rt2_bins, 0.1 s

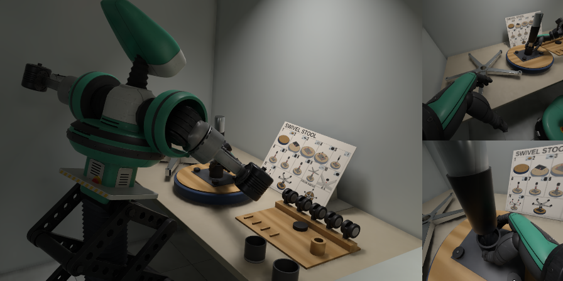R 570 51 107, 12 67 -74, 99 -17 0, 54, tips 15 12 124, 24 82 126, 6 81 126, -10 43 56, -22 42 51. L 371 524 229, -15 -46 -88, -96 29 0, 96, tips 15 12 123, 21 -106 124, 4 -106 125, -12 -107 122, -28 -104 102. Base. Camera -778 -1106 761, 71 64 -29, 68 -73 5

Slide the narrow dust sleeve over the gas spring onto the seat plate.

0 128 127 129 128 128 128 105 128 128 128 128 129 128 128 129 128 128 128 128 128 128 128 128 128 128 128 128 128 0 128 128 128 128 128 128 128 128 128 128 128 128 128 128 128 128 128 128
